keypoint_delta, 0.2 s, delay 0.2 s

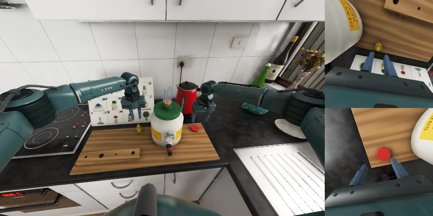R 221 446 467, 0 100 1, -99 0 -10, 69. L -143 398 443, -1 100 0, -99 -1 -11, 28. Base. Camera 535, 0 61 79, 100 0 0

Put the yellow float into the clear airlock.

R500500500500500500500500500 L500511496500501509500500509 B500500500
